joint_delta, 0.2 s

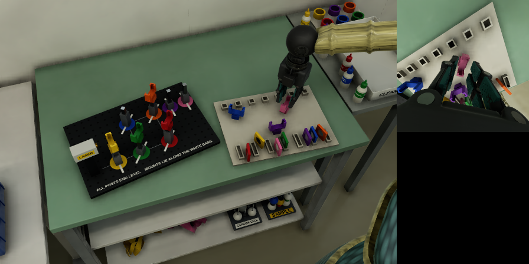R joints 132 52 48 113 110 75 111, 673 -288 881, 0 0 -100, -88 -47 0, 30. Torso joints 461. Camera 82 354 1849, 51 -27 -81, -49 -87 -1

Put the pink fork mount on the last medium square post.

R491500496500496491500500
